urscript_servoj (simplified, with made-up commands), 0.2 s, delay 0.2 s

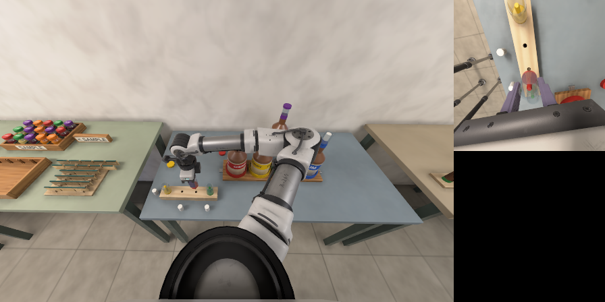R joints 39 92 -100 125 -94 81 -7, 601 151 880, 0 1 -100, 100 5 0, 35. Torso joints 676. Base. Head 0 48. Camera 249 0 1466, 67 0 -74, 0 -100 0
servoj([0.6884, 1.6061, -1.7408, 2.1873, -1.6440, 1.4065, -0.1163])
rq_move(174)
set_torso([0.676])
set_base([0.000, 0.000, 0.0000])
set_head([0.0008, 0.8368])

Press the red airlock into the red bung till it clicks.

servoj([0.7988, 1.7095, -1.5650, 2.1389, -1.4507, 1.4977, -0.2824])
rq_move(194)
set_head([-0.0001, 0.8354])
